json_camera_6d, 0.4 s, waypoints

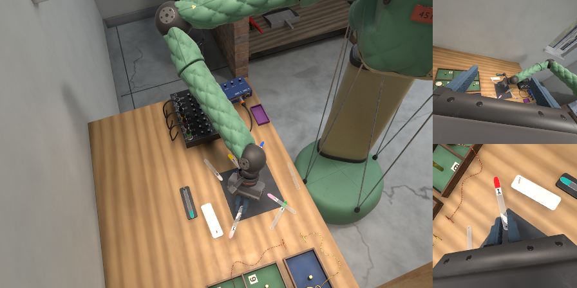R 84 220 1064, -12 84 53, -91 -31 29, 12. L 415 87 461, -90 6 43, 7 -96 28, 110. Camera 1896, -8 -55 -83
{"right": {"position": [0.084, 0.220, 1.064], "rotation": [-0.404, 0.445, -0.799, -0.907, -0.306, 0.289], "gripper": 0.012}, "left": {"position": [0.415, 0.087, 0.461], "rotation": [-0.425, -0.280, -0.861, 0.069, -0.958, 0.278], "gripper": 0.110}}

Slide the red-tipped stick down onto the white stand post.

{"right": {"position": [0.075, 0.225, 1.055], "rotation": [-0.773, 0.200, -0.603, -0.554, -0.675, 0.487], "gripper": 0.009}, "left": {"position": [0.414, 0.088, 0.461], "rotation": [-0.425, -0.281, -0.861, 0.069, -0.958, 0.278], "gripper": 0.110}}
